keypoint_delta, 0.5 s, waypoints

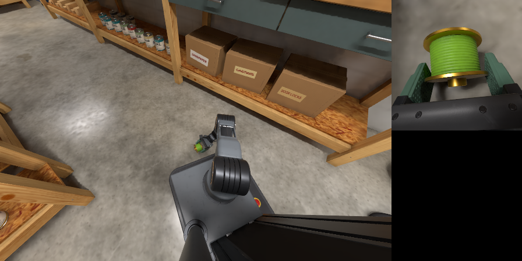R 36 994 458, -71 62 -33, -42 0 91, 77. Base. Head -22 58. Camera 1029, 0 85 53, 100 0 0

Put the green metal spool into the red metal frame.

R499452500497500510505500492
